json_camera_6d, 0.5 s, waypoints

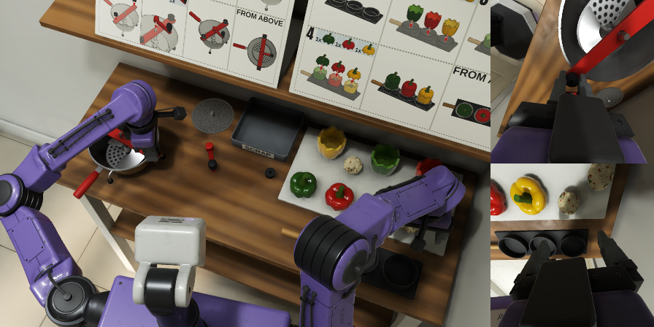R 378 154 1231, 4 50 87, 97 17 -15, 94. L -228 -31 1355, 4 49 87, -3 -87 49, 25. Base. Camera 1268, -4 -50 -87
{"right": {"position": [0.378, 0.154, 1.231], "rotation": [0.224, -0.850, 0.476, 0.974, 0.175, -0.147], "gripper": 0.094}, "left": {"position": [-0.228, -0.031, 1.355], "rotation": [-0.999, 0.048, 0.023, -0.031, -0.870, 0.492], "gripper": 0.025}, "base": [0.000, 0.000, 0.000]}

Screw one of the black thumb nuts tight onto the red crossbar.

{"right": {"position": [0.378, 0.153, 1.231], "rotation": [0.225, -0.851, 0.476, 0.974, 0.175, -0.147], "gripper": 0.094}, "left": {"position": [-0.229, -0.031, 1.355], "rotation": [-0.963, -0.209, 0.169, 0.266, -0.841, 0.471], "gripper": 0.000}, "base": [0.000, 0.000, 0.000]}
